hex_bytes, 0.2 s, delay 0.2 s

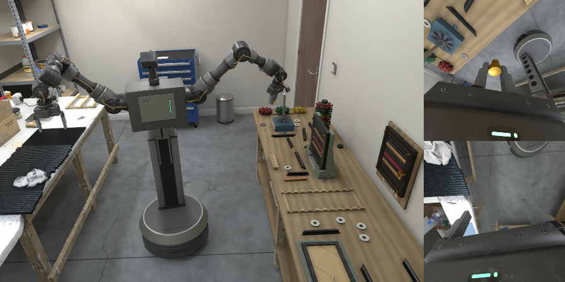R -855 723 1476, 0 100 0, 98 0 18, 110. L 366 861 2028, -16 96 22, -81 -1 -59, 26. Base. Camera 2001, -2 49 87, 100 5 0

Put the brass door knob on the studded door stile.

800800800800800800000A607CC9CA788A2E832FFF800800800
